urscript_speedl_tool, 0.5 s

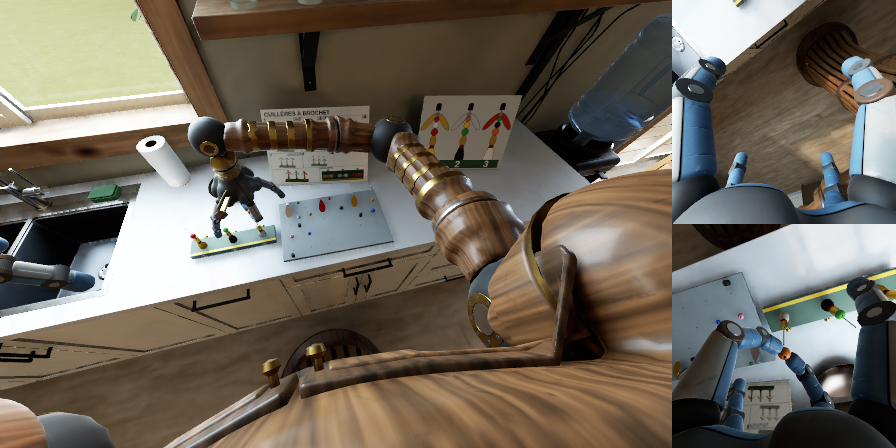R -271 592 423, 0 100 0, -67 0 75, 13, tips 0 -16 162, 115 0 177, 0 16 162, -116 0 177. L -410 266 40, 0 100 0, 90 0 44, 195, tips 0 110 179, 110 0 179, 0 -110 179, -110 0 179. Base. Camera 750, 0 84 54, 100 0 0

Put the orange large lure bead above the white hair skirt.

speedl(in_tool([0.001, -0.001, 0.077, 0.00, 0.00, 0.00]), a=5) # right
rq_move(255) # right
set_thumb([0.000, 0.000, 0.000]) # right
set_index([0.000, 0.000, 0.000]) # right
set_middle([0.000, 0.000, 0.000]) # right
set_ring([0.000, 0.000, 0.000]) # right
speedl(in_tool([0.000, -0.001, 0.000, 0.00, 0.00, 0.00]), a=5) # left
rq_move(0) # left
set_thumb([0.000, 0.000, 0.000]) # left
set_index([0.000, 0.000, 0.000]) # left
set_middle([0.000, 0.000, 0.000]) # left
set_ring([0.000, 0.000, 0.000]) # left
set_base([0.000, 0.000, 0.000])
